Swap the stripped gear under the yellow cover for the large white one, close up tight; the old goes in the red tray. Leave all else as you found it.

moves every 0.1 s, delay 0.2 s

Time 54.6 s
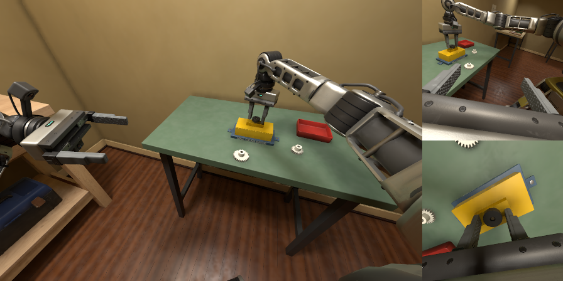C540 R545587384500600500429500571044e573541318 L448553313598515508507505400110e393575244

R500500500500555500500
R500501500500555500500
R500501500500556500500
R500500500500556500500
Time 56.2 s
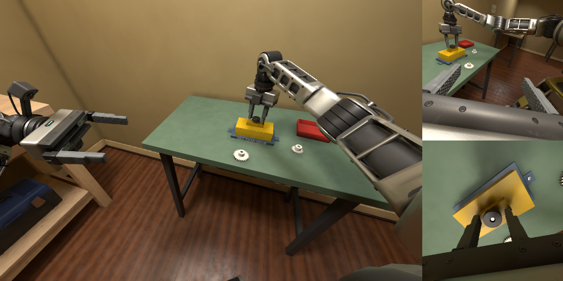C540 R545587384500600500562500422044e571546317 L448553313598515508507505400110e393575244

R500500500500555500500e495507500
R500500500500555500500
R500501500500555500500
R500500500500555500500
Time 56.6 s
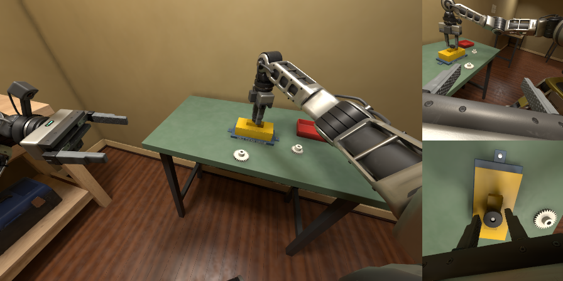C540 R545587384500600500486500401044e569548317 L449553313598515508507505400110e393575244

R500500499499545500500
R500500500500524500500
R501501500500507500500
R500500500
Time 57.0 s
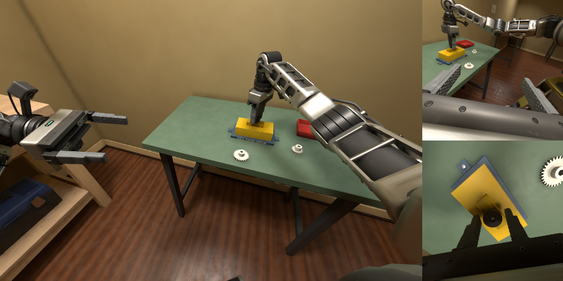C540 R545587383500600500425500434044e568549317 L448553313598515508507505400110e393575244

hold
hold
R500500500500500500460
R500500500500500500460
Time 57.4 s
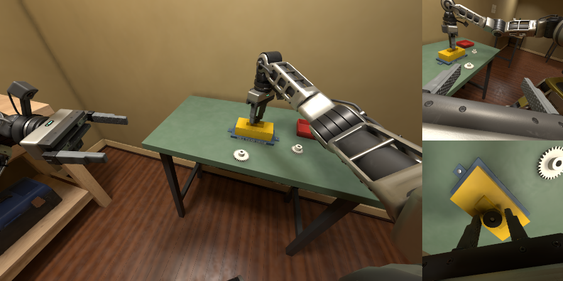C540 R545587383500600500424500435044e568549317 L448553313598515508507505400110e393575244

R500500500500500500490
R500500500500500500490
R500500500500497500490
R500500500500479500500
R500499500500459500500
